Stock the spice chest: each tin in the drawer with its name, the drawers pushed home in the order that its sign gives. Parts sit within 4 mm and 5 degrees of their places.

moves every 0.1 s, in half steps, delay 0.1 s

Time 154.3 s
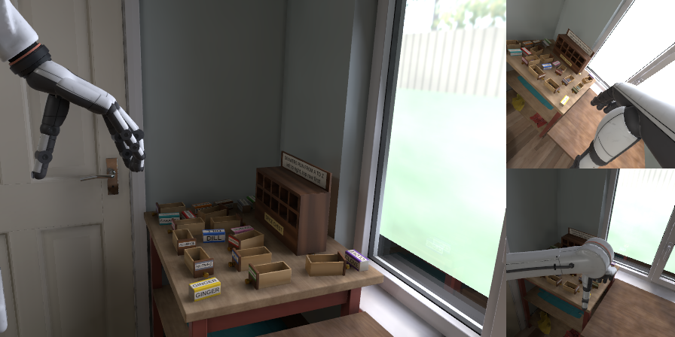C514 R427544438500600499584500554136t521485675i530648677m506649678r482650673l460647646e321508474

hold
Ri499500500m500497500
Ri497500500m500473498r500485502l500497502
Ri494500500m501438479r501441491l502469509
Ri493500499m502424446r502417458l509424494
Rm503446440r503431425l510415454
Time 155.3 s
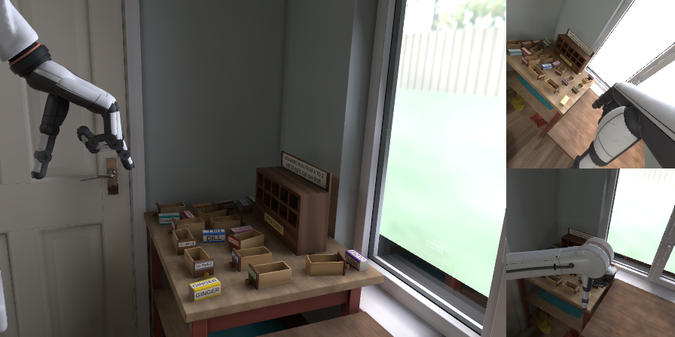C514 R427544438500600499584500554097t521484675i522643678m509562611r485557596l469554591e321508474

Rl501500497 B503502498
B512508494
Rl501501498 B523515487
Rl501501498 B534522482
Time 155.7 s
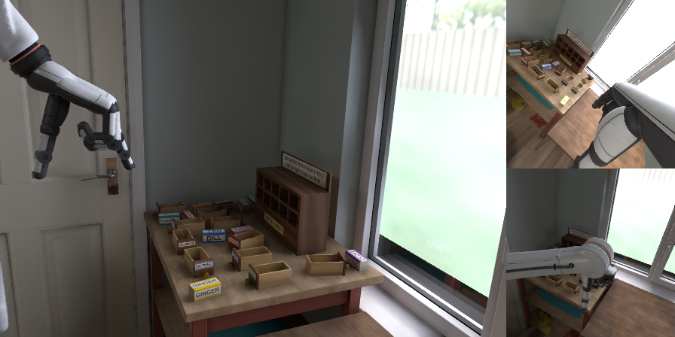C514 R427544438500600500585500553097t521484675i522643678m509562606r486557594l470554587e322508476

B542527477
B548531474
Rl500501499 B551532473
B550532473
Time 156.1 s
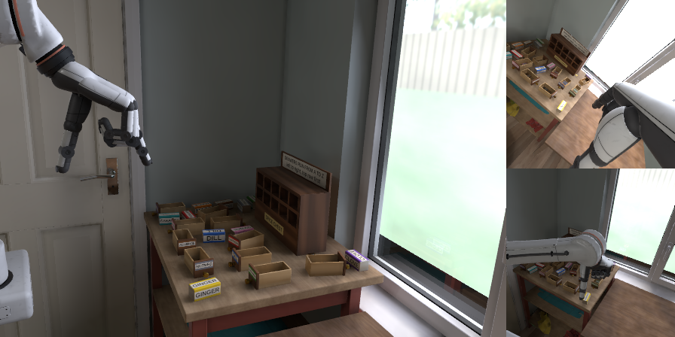C514 R434544450500600500588500548097t521484675i522643678m509562606r486557594l470555586e331508494

B547530474
B542527477
B534521481
B523515487
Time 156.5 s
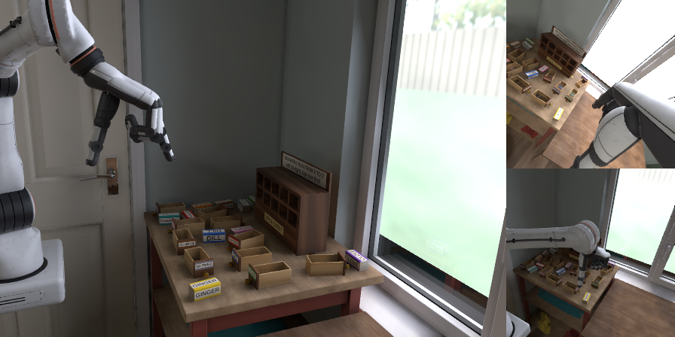C514 R444544464500600499592500540097t521484675i522643678m509562606r486557594l470556585e346508518

B511508493
hold
hold
hold
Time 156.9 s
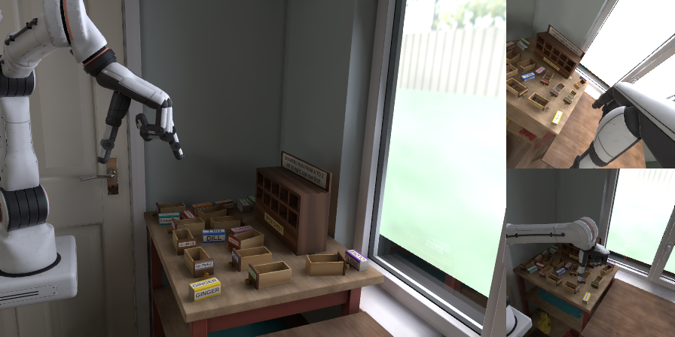C514 R445544466500600499592500538097t521484675i522643678m509562606r486557594l470556585e348508520

hold
hold
hold
hold
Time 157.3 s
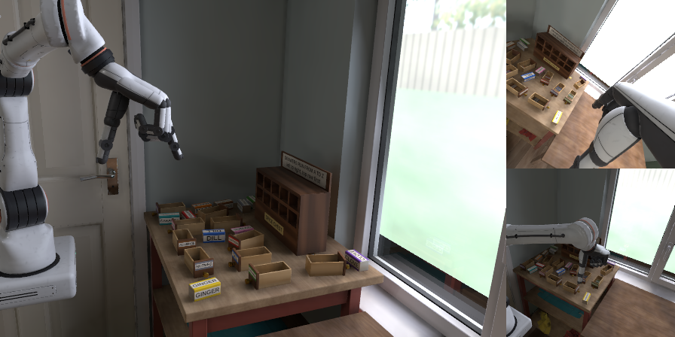C514 R445544466500600500592500538097t521484675i522643678m509562606r486557594l470556585e348508520

R500504502
R500516502e500518500
R500532500e500536500
R500546500e500544500
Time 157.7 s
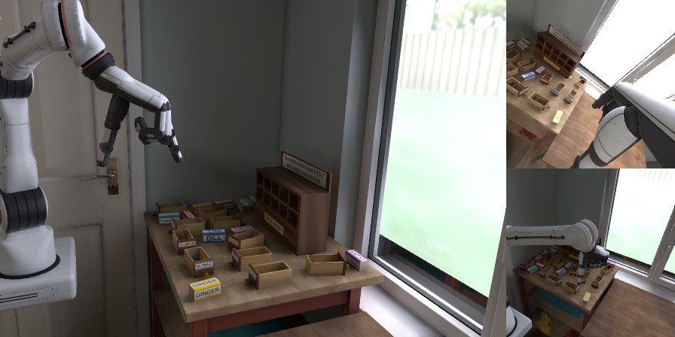C514 R445547466500600499592500538097t521484675i522643678m509562606r486557594l470556585e348509520

R500550500e498540502
R498546502e498540502
R498540502e500540502
R500538502e500540500
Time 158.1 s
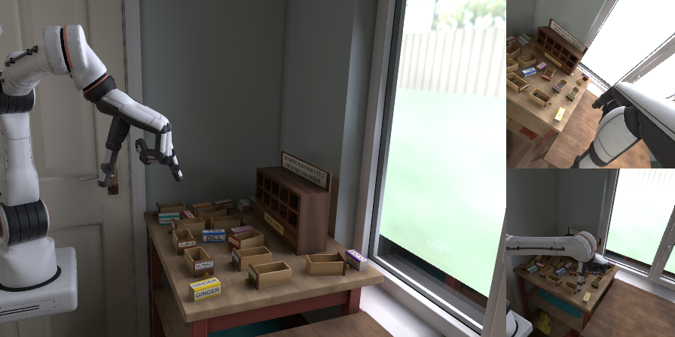C514 R445558466500600500592500538097t521484675i522643678m509562606r486557594l470556585e347519521

R500538500e500540500
R500532500e502540498
R498520502e503536496
hold
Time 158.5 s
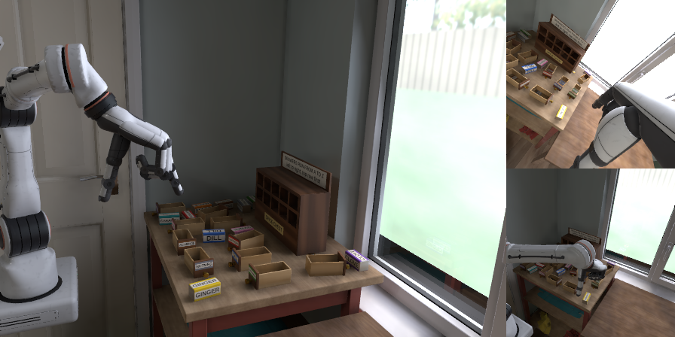C514 R445566466500600500592500538097t521484675i522643678m509562606r486557594l470556585e348528520

hold
hold
hold
R500500500
R502502512500498500500t500505501i500497500
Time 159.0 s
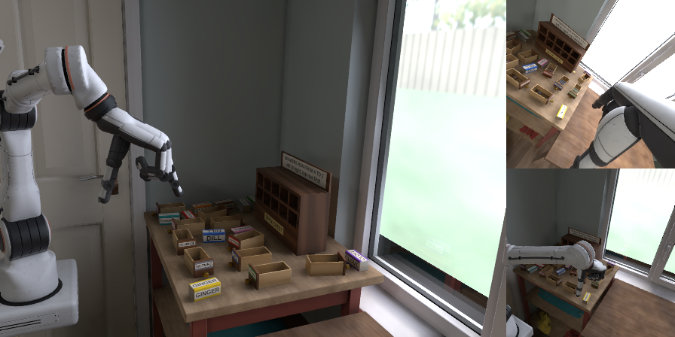C514 R445566466500600500592500538097t521484675i522643678m509562606r486557594l470556585e348530520

R507508535498492500500t500510501i500491500
R513516563496484497500t500514501i500492499
R517522588494478497500t500513500i500494498
R517526600494476497500t500512500i500493499
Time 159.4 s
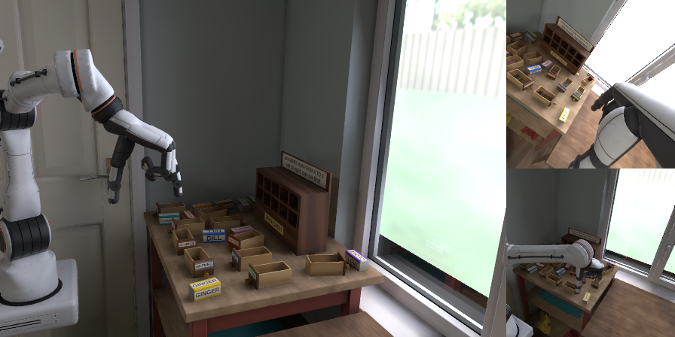C514 R447569475501600498589500546079t522497677i522633678m509562606r486557594l470556585e344530524

R519526604495474495500t500512500i500488500
R519526604497472495500t500513500i500486500
R519526604497472495500t500512500i500487500
R519526602497474495500t500511500i500487500
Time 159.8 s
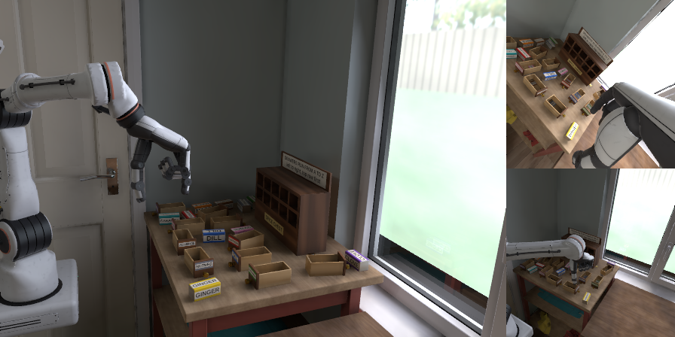C514 R451574495503600494579501561059t522511677i522621678m509562606r486557594l470556585e339530527

R519526602499474494500t500510500i500488500
R521526604499474494500t500510500i500489500
R521526604499474494500t500509500i500490500
R519528604499474494500t500509500i500496500
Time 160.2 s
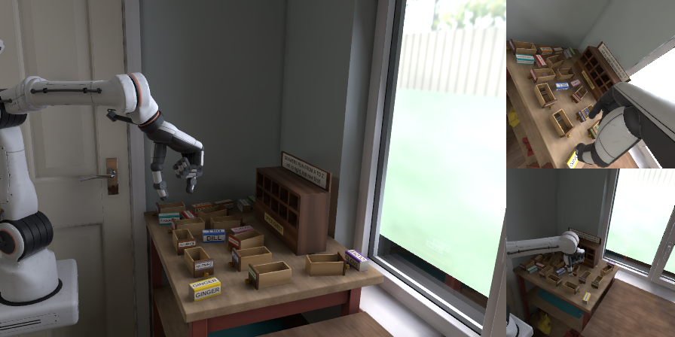C514 R456580518508599491566501575038t522524677i522605678m509562606r486557594l470556585e336530527

R519528600499474494500t500503500i499496500
R521526602499472492500t500504500i499498500
R519526600499474492500i500497500m500500499
R519526602501474494500t501513497i502487497m500500496r500500497l500500497
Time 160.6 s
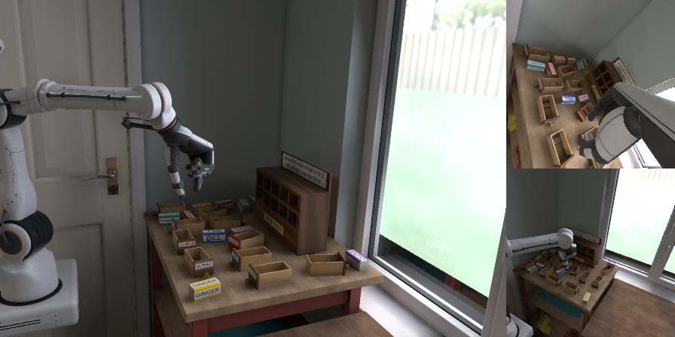C514 R461586541513599491549502587028t521531677i521600678m509562606r486557594l470556585e338530525

R519528602501474494500t500501500i500499500m500501500r499500500l500499500
R519528600501474492500i499503501l500500501
R519526600501472492500m500500502
R521526602503472492500m500500501
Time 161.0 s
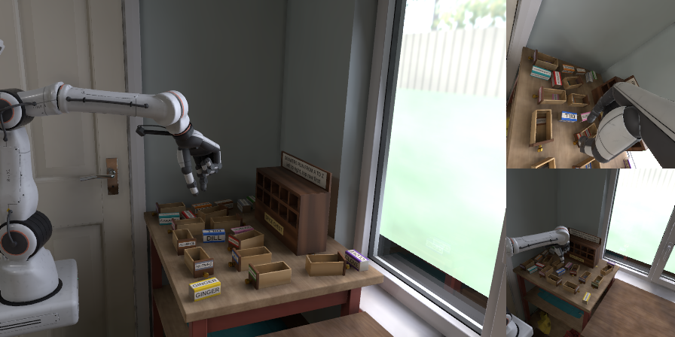C514 R465593566520598492529502596024t521535676i522598678m509562605r486557594l470555585e347530525

R521526600503474492500
R519526600503474492500
R519526600503472492500
R521526600501472492500
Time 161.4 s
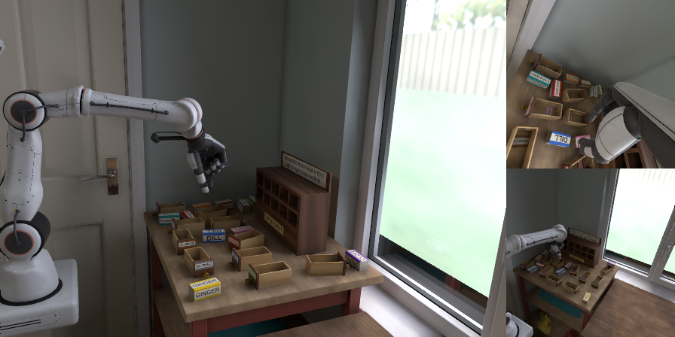C514 R469598586524597496511501599025t521534677i522599678m509562605r485557594l469556585e356531527

R521526600503474492500
R521526600503474492500
R521526600503474492500
R521526600505474493500
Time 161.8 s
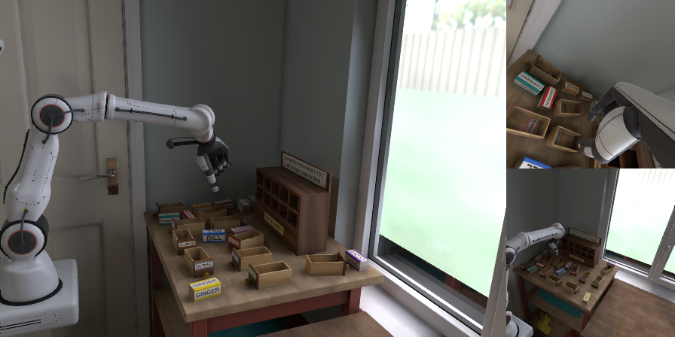C514 R474604609529596501491502600025t521534677i522599678m509562605r485557594l469556585e369534535

R521526600505472493500
R521526600505472493500
R524528599505474491500
R522528596505474493500
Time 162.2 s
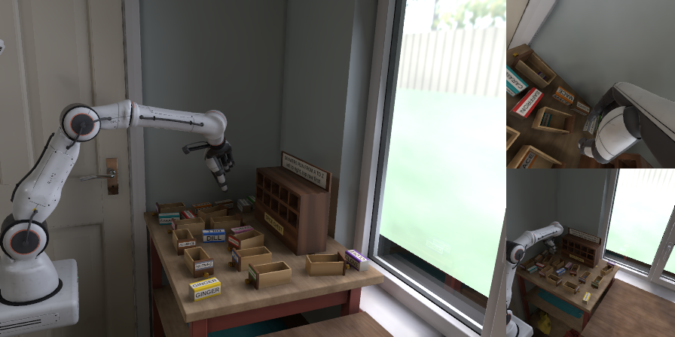C514 R479610632532594508471501596025t521534677i522599678m509562605r485557594l469556585e382541546

R520530596505472493500
R521536592507474493500
R518540584507476493500
R512540567505480495500
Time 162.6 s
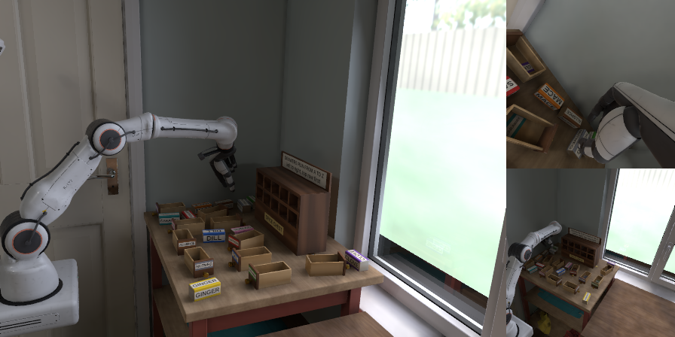C514 R483617654534593517452501588025t521534677i522599678m509562605r485557594l469556585e395555559

R506538541505486497500
R501528520505492497500
R501512504
hold
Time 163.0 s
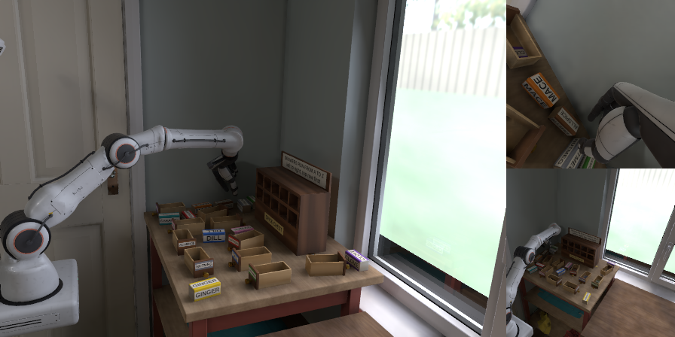C514 R484626665534591522443501582025t521534677i522599678m509562605r485557594l469556585e401565566

hold
hold
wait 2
R499496496
hold
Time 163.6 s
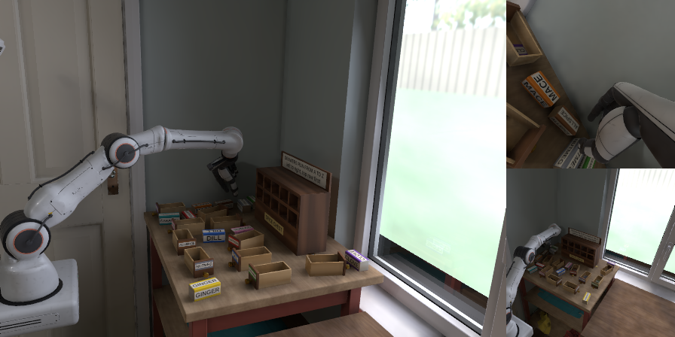C514 R484626665534591523443501582025t521534677i522599678m509562605r485557594l469556585e401564566

R499496496
hold
hold
R498512500500498500500
R495528503
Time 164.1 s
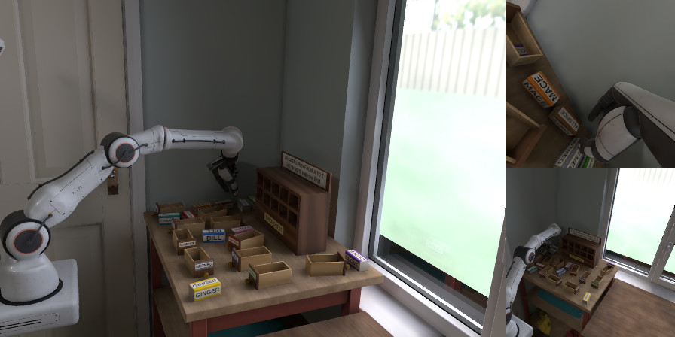C514 R484626665534591523443501582025t521534677i522599678m509562605r485557594l469556585e401564566

R495534503
R496528501
R496524497
R498520498
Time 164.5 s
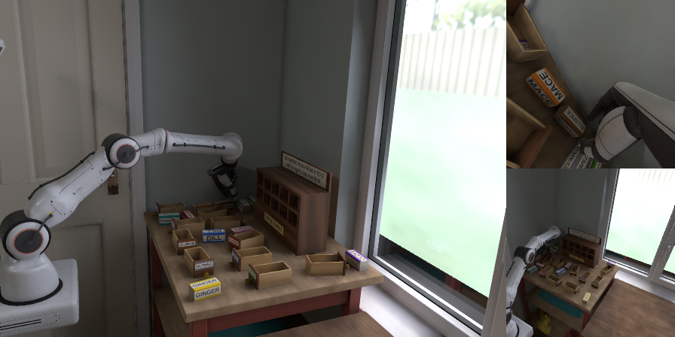C514 R484633666534591523442501581025t521534677i522599678m509562605r485557594l469556585e401565566

R498510498500498500500
hold
hold
hold
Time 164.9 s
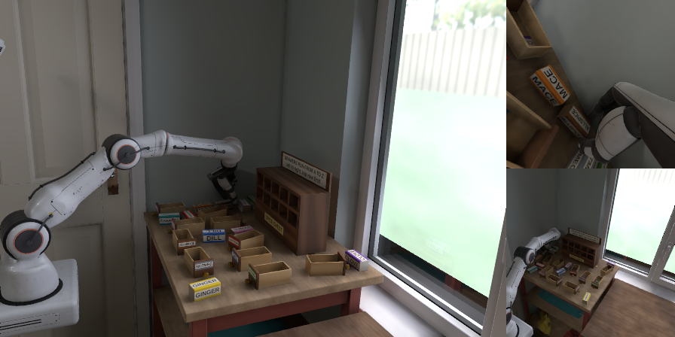C514 R483636666534591524441501581025t521534677i522599678m509562605r485557594l469556585e402566566

Rt500503500i500496500
Rt500506500i500494500
Ri500494500
Rt500505500i500493500
Rt500500499i500497499
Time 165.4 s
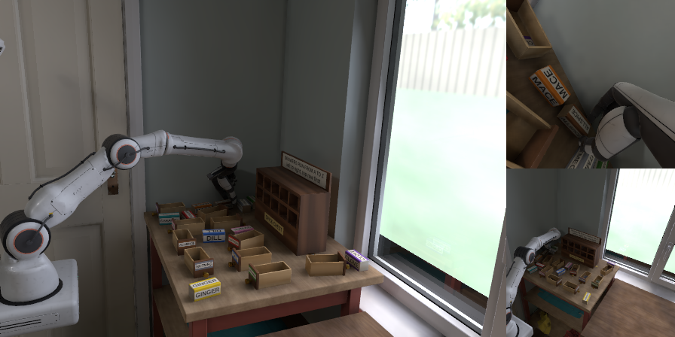C514 R483635666534591524441501581018t521538677i522594679m509562605r485557594l469556585e402566566

Rt500505499i500493498m500500499r500500498l501500498
Rt501512497i501488496m500499495r500500496l501500496
Rt502516496i502486496r500500496
R501494496t501515496m500500495r500500496l501501496
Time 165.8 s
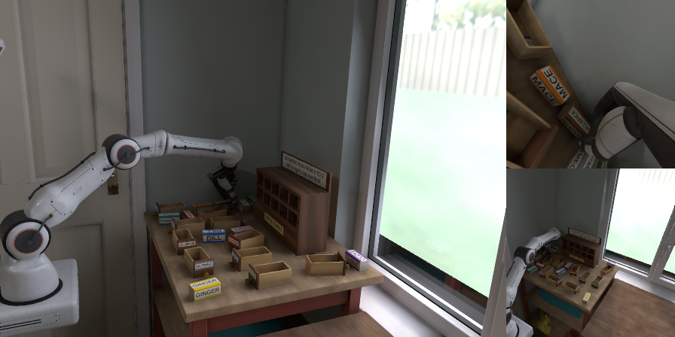C514 R483636666534591523441501581016t521539676i521591678m509562602r486557591l470556582e402566566

R501472492502504500500t501515496i502486496m500500495r500500496l501501496
R500446486502510500500r500501496
R498420473502516498500m500500496r500501496l500501497
R494414461501522496500t501515497m500500496r500501496l500501497
